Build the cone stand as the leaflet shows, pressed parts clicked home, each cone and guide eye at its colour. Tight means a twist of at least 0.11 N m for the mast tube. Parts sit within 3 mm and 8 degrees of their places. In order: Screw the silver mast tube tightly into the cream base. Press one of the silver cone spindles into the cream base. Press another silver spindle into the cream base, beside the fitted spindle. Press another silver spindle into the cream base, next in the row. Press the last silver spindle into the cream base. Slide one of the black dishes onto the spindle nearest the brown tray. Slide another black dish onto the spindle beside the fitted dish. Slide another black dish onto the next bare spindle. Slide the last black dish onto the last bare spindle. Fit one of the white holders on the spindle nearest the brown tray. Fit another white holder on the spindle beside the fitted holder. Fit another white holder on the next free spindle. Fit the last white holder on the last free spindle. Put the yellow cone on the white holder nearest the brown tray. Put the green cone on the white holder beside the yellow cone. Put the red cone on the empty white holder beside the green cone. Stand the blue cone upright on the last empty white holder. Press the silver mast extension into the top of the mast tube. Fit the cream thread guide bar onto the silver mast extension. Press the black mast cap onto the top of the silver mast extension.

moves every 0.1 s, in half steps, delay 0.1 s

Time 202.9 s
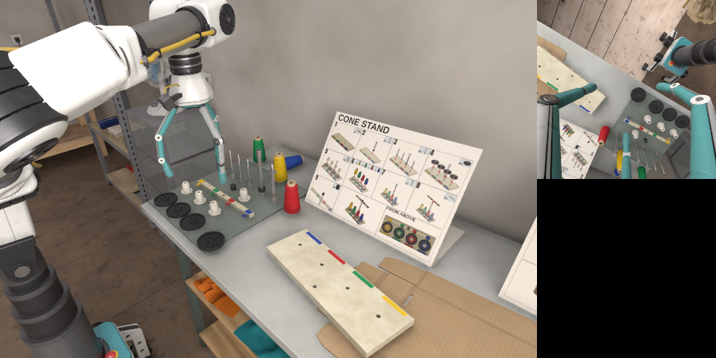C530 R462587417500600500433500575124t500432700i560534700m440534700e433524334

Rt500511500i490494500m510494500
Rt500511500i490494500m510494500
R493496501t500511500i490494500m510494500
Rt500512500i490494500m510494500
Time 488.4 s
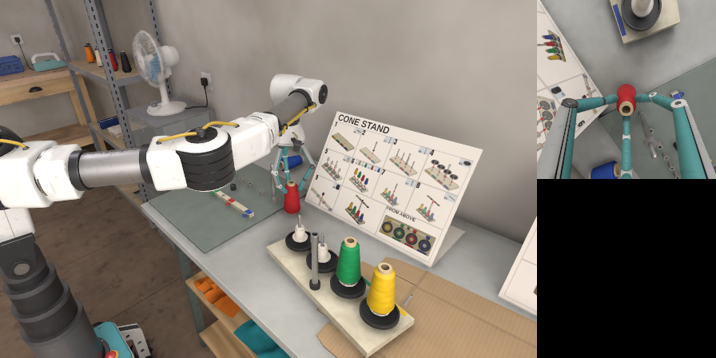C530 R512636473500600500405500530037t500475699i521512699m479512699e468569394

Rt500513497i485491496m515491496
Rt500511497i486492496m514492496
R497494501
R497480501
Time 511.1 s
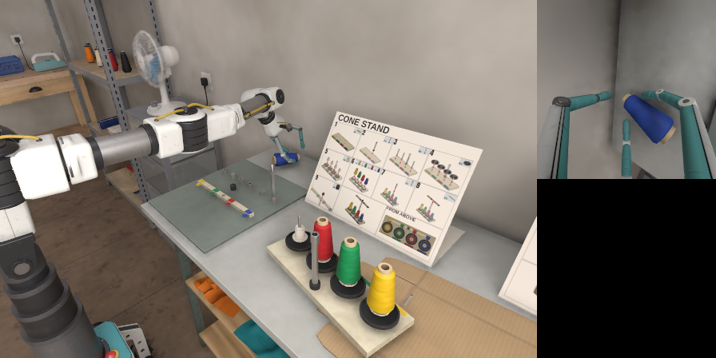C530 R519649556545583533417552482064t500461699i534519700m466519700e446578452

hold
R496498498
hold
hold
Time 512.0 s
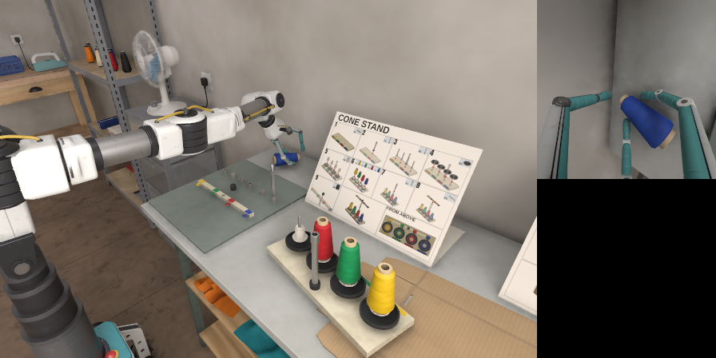C530 R519651556545583533417552482060t500461699i531518700m469518700e446579452

Ri496497500m504497500
Ri496498500m504498500
Ri496498500m504498500
Ri496498500m504498500
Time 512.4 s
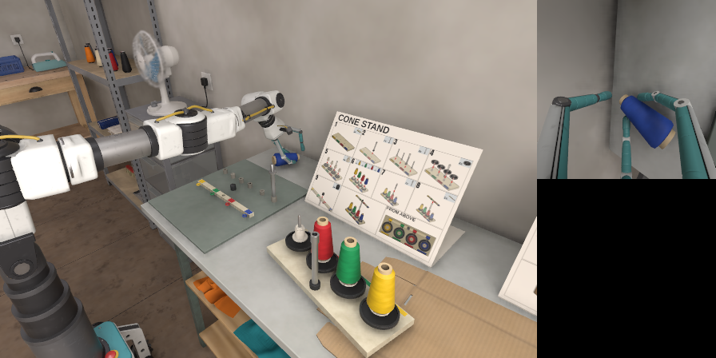C530 R519651556545583533417552482052t500461699i525515700m475514700e446579452

Ri496498500m504498500
Ri495498499m505498499
hold
hold
R489482495497500505500
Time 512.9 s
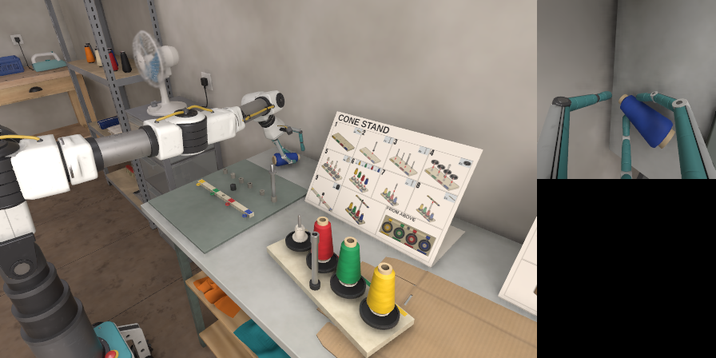C530 R519651556545583533417552482050t500461699i525513700m476513700e446579452

R481468493497500512500
R473454491495500515500
R466450488493500519500
R460450485492500521500
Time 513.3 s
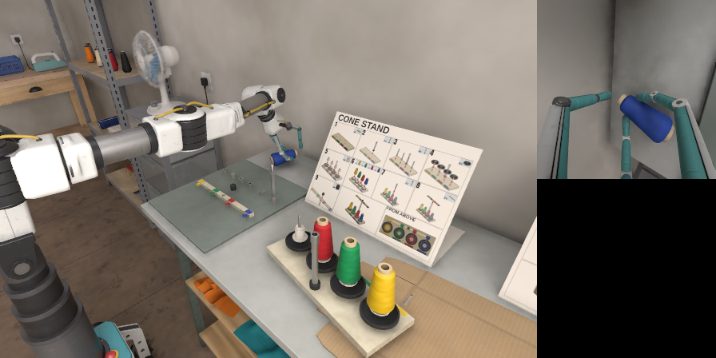C530 R516647555539586531413546481049t500461699i525513700m476513700e446577453

R455454483492500521500
R451462483492500521500
R450468480493500519500
R445476480492500521500
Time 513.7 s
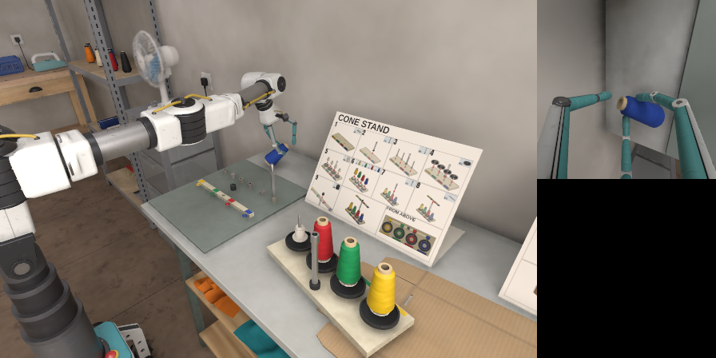C530 R507639552527592527408533479049t500461699i524513700m476513700e446572453

R443484479493500519500
R444492482493500519500
R452496484495500515500
R468488487497500512500
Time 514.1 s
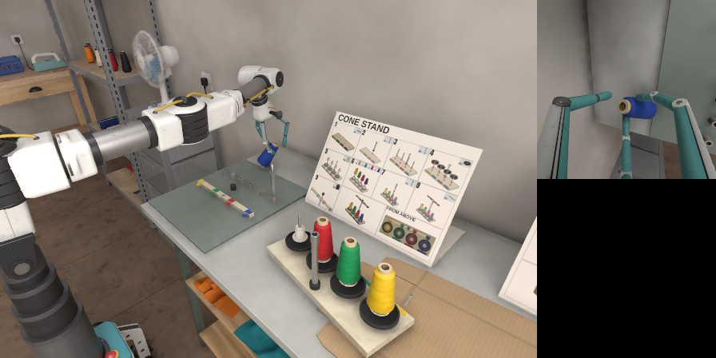C530 R499638549518595524405524478049t500461699i524513700m476512700e448571451

R481476493
R491470496
R494470499
R496474498
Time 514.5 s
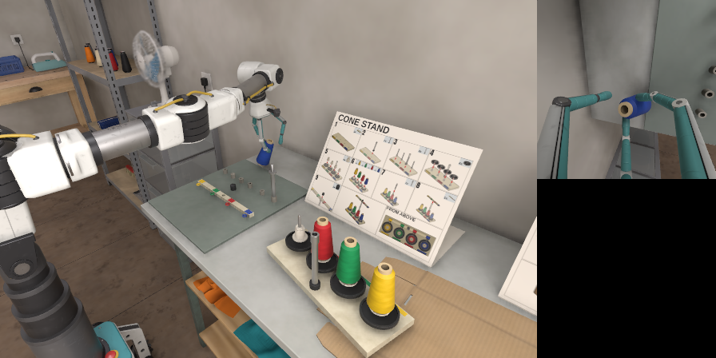C530 R496635548515596523404520478049t500461699i524513700m476513700e448570450

R496482498
hold
hold
hold
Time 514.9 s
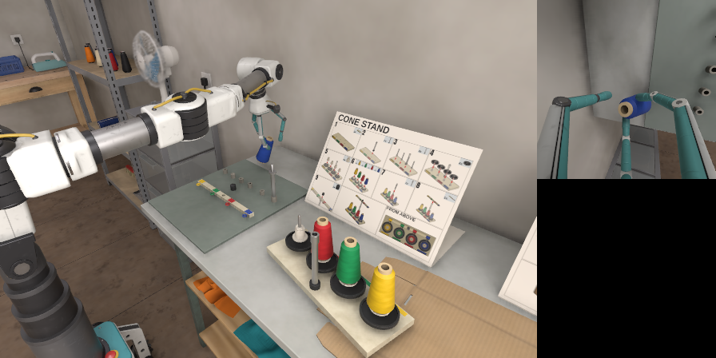C530 R496632548514596523404520478049t500461699i524513700m476513700e448568450

hold
R496480498
R495464496
R498446486499500497500
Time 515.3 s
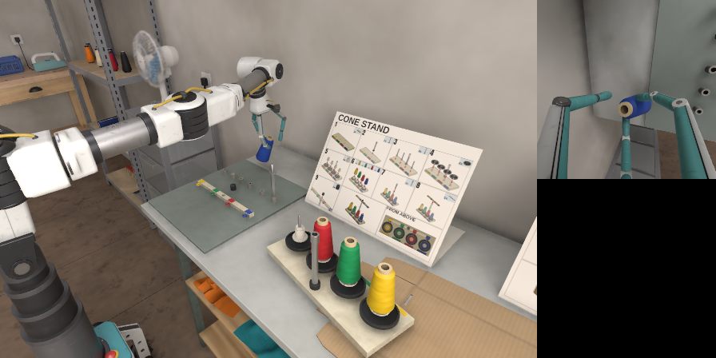C530 R496631548514596523404520478049t500461699i524513700m476513700e448568450

R499440471498502495500
R503438444495504491500
R505436420494506488500
R508434400493508488500
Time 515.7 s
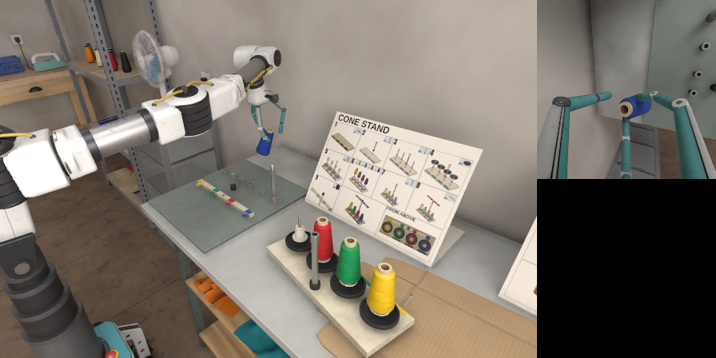C530 R497622542518596521405523479049t500461699i524513700m476513700e451563445

R509432389493508488500
R510430387492508485500
R511432385492508485500
R511432385492508485500
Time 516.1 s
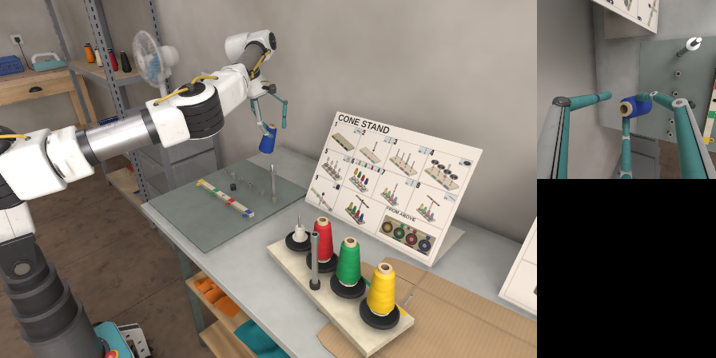C530 R500610523528595517406531483049t500461699i524513700m476513700e460558427

R509432384492510485500
R509434384492510485500e515466405
R510440383492508485500e511468408
R511456379492508485500e509478402
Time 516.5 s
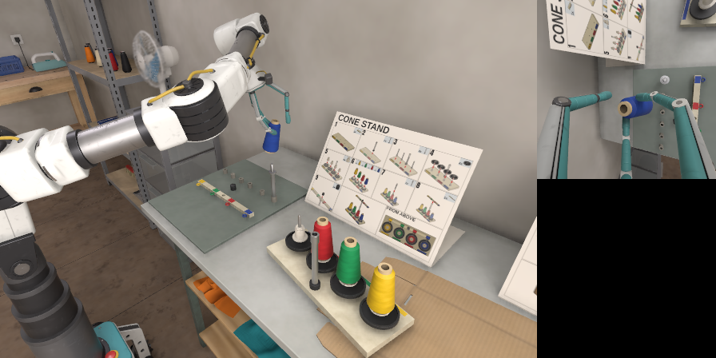C530 R503599503538592511409539486049t500461699i524513700m476513700e464551410

R511474375493510483500e507492397
R513490371493510483500e505500393
R512500368493510481500
R512506368493508483500
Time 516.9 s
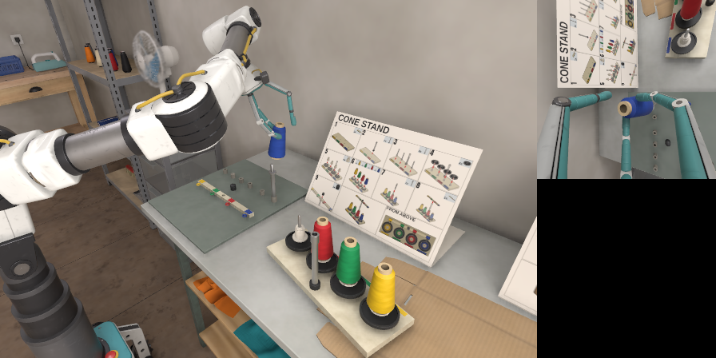C530 R507595481548588506413548489049t500461699i524513700m476513700e466548392

R514504369494508484500
R514504369494508484500
R512506368494508484500
R512506368493508483500
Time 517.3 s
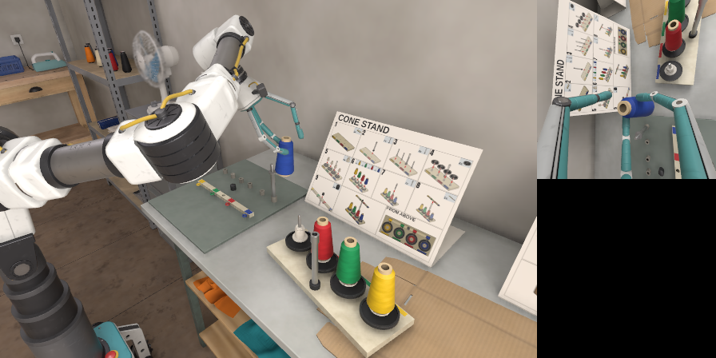C530 R511596455558582501418557492049t500461699i524513700m476513700e464552367

R513504371494508484500
R512504384494508484500
R509508398496508485500
R505520425496506489500e470524432
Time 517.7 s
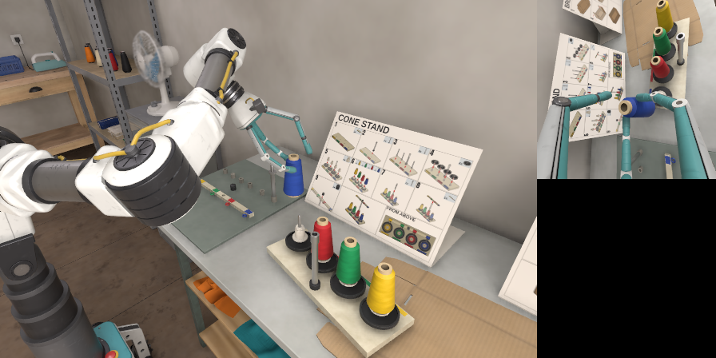C530 R514597436564577496423564494049t500461699i524513700m476513700e460556353

R504532451e477518451
R501532476
R497528492
R496520498
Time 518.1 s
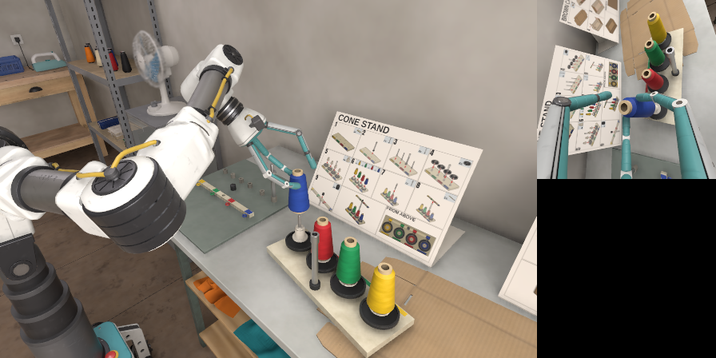C530 R515602427567574494426567494049t500461699i524513700m476513700e456559344

R497512501
R497506501
hold
R496498500
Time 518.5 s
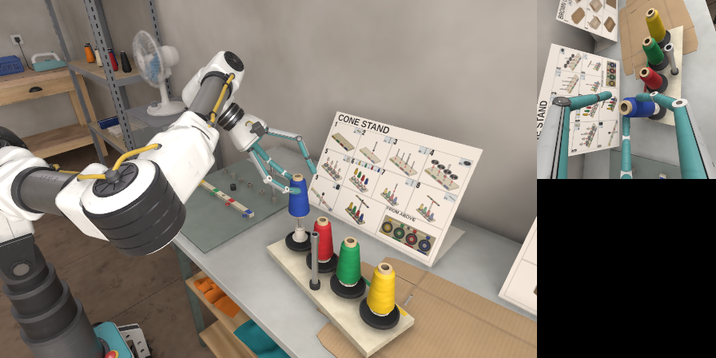C530 R515605427567574494426567494049t500461699i524513700m476513700e456560344

hold
hold
R498498499504500500500
R498504499509500500500
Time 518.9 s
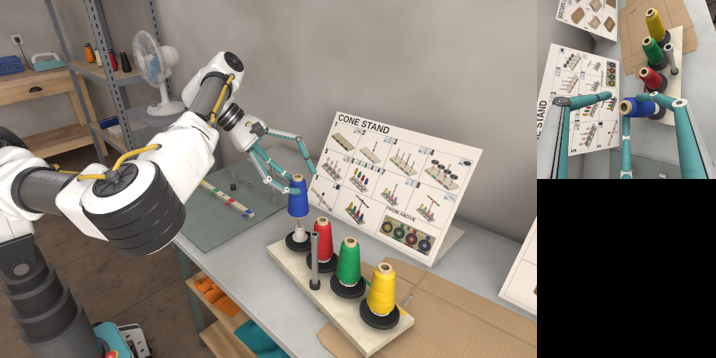C530 R515605427567574494426566494049t500461699i524513700m476513700e456560344

R499518497511500501500
R498530499
R498534499
R497528501
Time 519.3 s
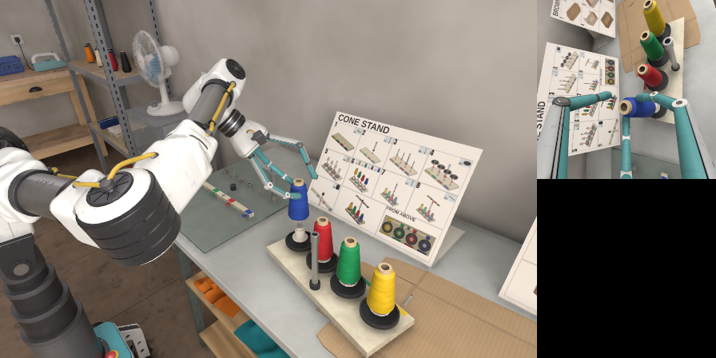C530 R515609427566575498425566498049t500461699i524513700m476513700e454562341

R496520500
R496512500
hold
hold
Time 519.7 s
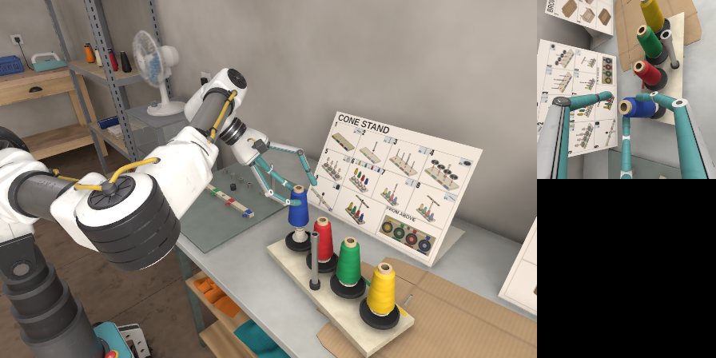C530 R515613427566575498425566498049t500461699i524513700m476513700e454563341

R496498500
hold
hold
hold
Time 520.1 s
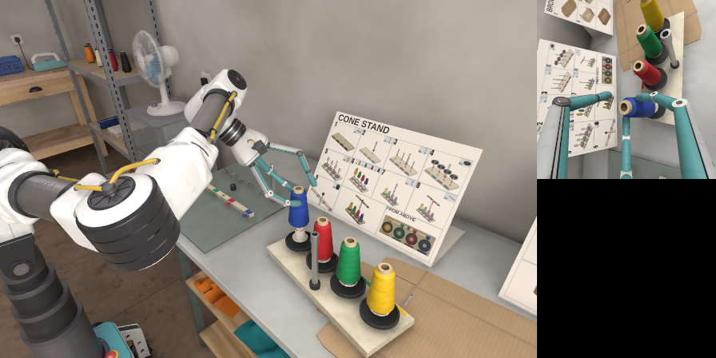C530 R515613427566575498425566498049t500461699i524513700m476513700e454563341

R497496501
hold
R499496502
hold
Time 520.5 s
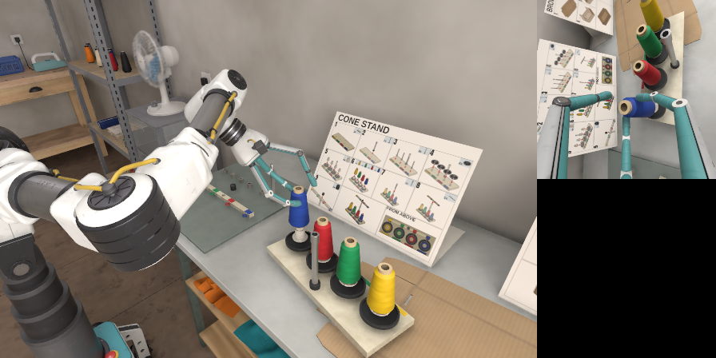C530 R515613427566575498425566498049t500461699i524513700m476513700e454563341

hold
hold
R497506501
R497516501
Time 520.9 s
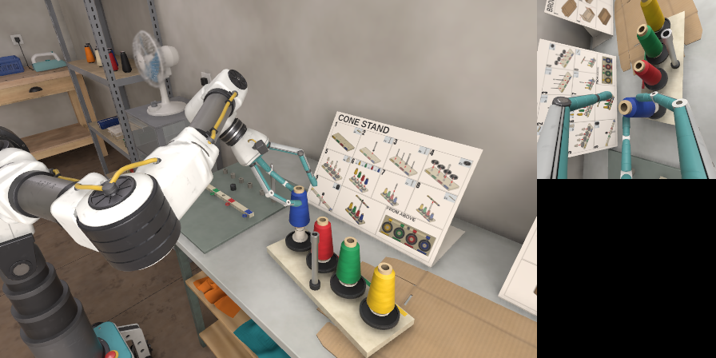C530 R515613427566575498425566498049t500461699i524513700m476513700e454563341

R497524501
R497526501
R497528501
R497528501
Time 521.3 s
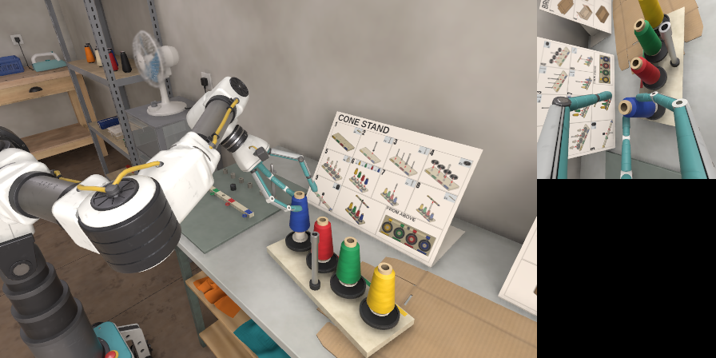C530 R516617427566575498425566498049t500461699i524513700m476513700e454564341

R496528500
R496524500
R496516500
hold
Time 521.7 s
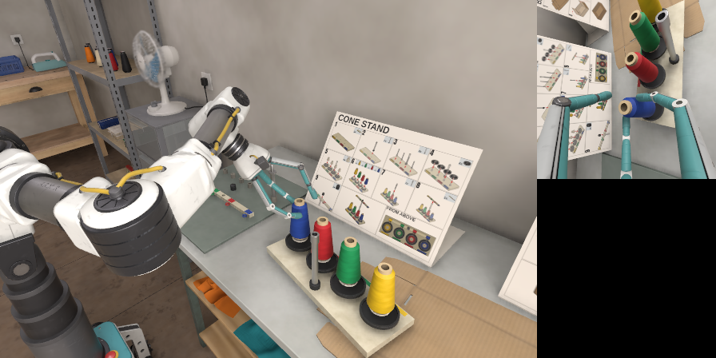C530 R516622427566575498425566498049t500461699i524513700m476513700e454565341

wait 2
Ri497500500m503500500
Ri499500500m501500500
Ri500501500m499501500
Rt500498500i501501500m499501500
Rt500497500i502502500m498502500
Rt500497500i502502500m498502500
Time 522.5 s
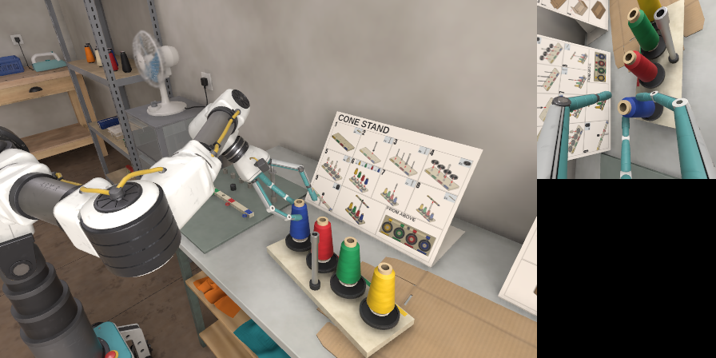C530 R516623427566575498425566498051t500460699i525513700m475513700e454566341

Rt500496500i505504500m495504500
Rt500498500i508505500m492506500
R497492501t500501500
R497484501t500503500i504503500e496498494
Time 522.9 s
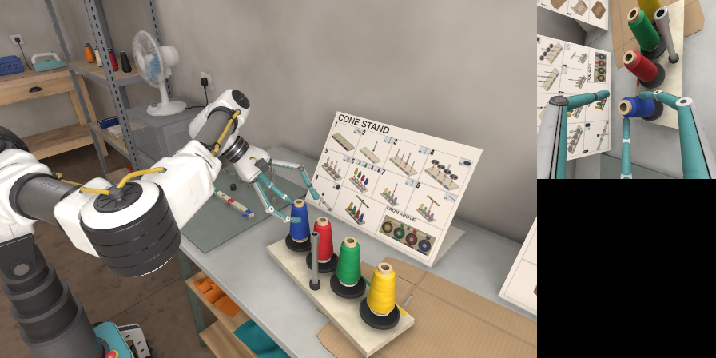C530 R516623427566575498425566498064t500457699i532517700m469518700e454566341

R497470501t500504500e495490496
R496454500501500498500i500501500e494480495
R496442500e494474495
R496440498e493474497
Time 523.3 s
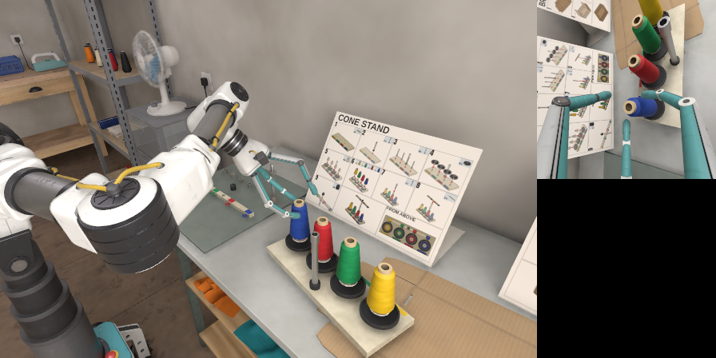C530 R515618427567575498425567498065t500461699i534519700m466519700e454564341

R498442499e494468495
R498444499e493464497
R497442501e495460497
R497444501e495460497
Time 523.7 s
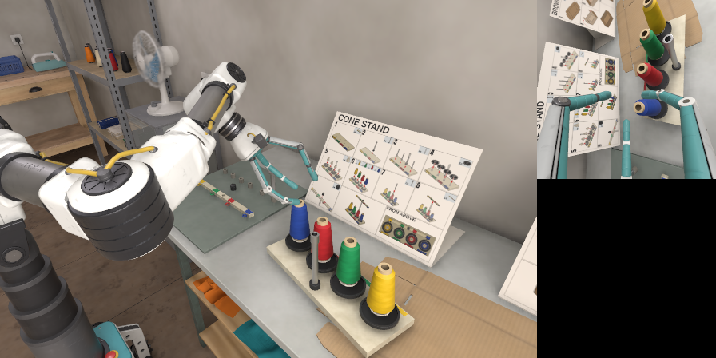C530 R516608427567574498426567498065t500461699i534520700m466519700e453558341

R497448501e495460497
R497446501e495460497
R497444501e495458497
R497442501e495456497
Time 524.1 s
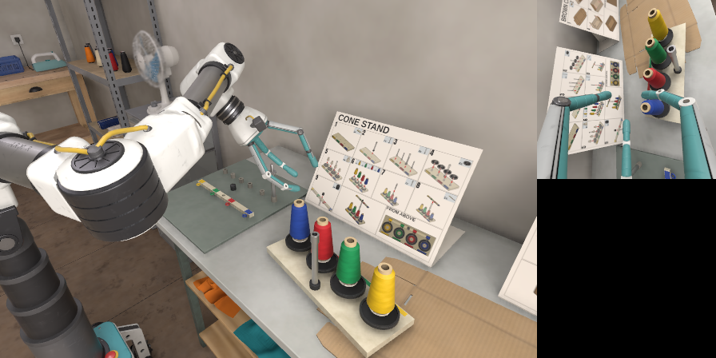C530 R516599427567574498426567498065t500461699i534520700m466519700e453551341

R496440500e495454497
R496442500e495456497
R497442501500500500500e496458498
R497448501e496464498
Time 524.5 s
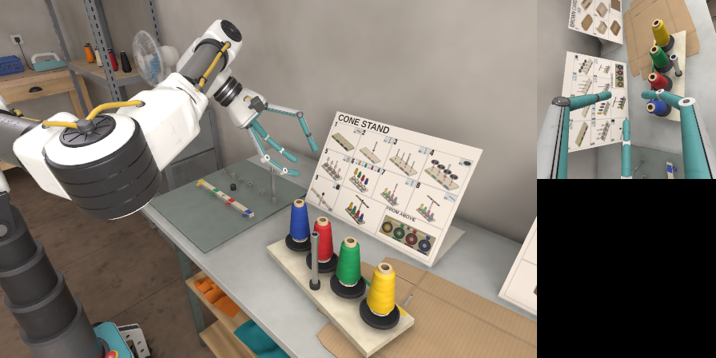C530 R516589427567574498426567498065t500461699i534520700m466519700e453544341

R497454501e496468498
R497462501e495472497
R496474500e496484500
hold
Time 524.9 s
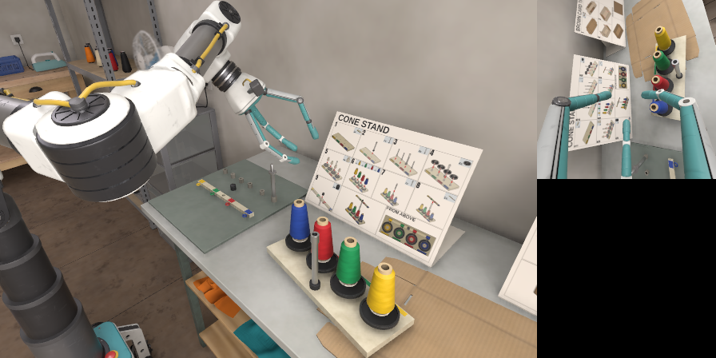C530 R516582427567575498425567498065t500461699i534520700m466519700e452538342

R496494500500500500500
hold
hold
R495482506
R495474515500500504500
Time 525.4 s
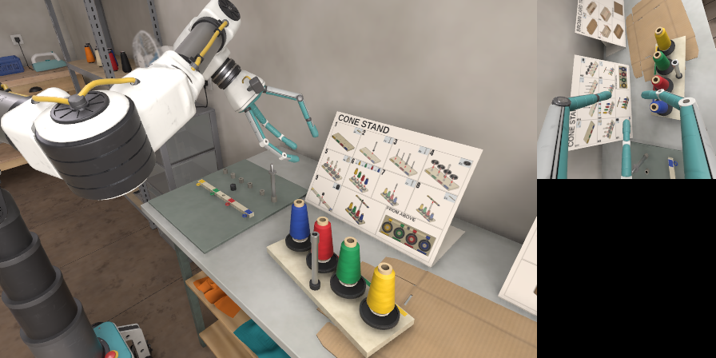C530 R516581427566575498425566498065t500461699i534520700m466519700e452537342

R489482537501500512500
R486502557500500522500
R480524584501500529500
R477540600501500536500
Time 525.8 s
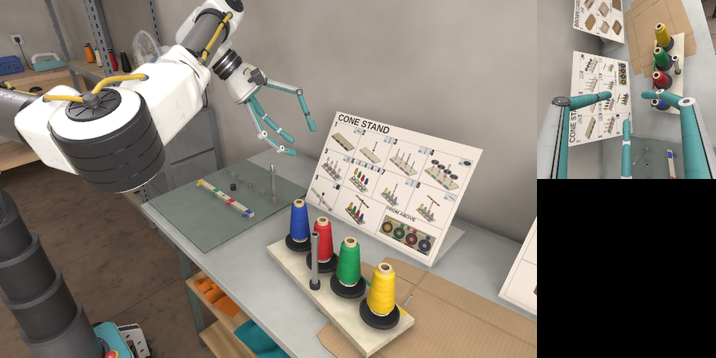C530 R514580432562579498421562498065t500461699i534520700m466519700e455538347

R473552611501498540500
R471556617500498542500
R470556619500498542500
R470556619502500541500
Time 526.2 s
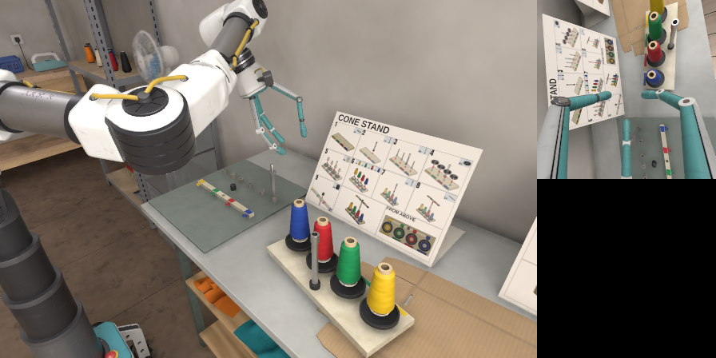C530 R509589450542591499409542498065t500461699i534520700m466519700e460543367

R470558619502500541500
R471558615502500541500
R474556610503498539500
R476554595503498535500
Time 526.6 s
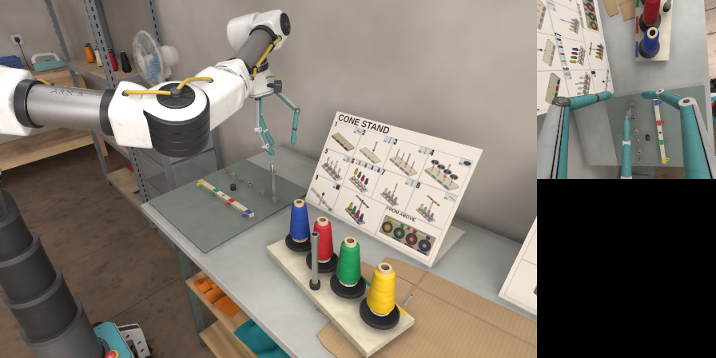C530 R503600471518598499402518498065t500461699i534520700m466519700e462548389

R482554569502500523500
R486552542500500513500
R491544518
R495534506502500501500
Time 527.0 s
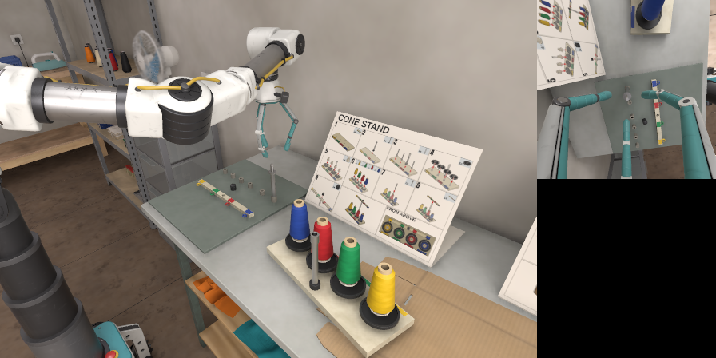C530 R499610484500600499400500498065t500461699i534520700m466519700e459550405

R497522501
R498514499
hold
hold
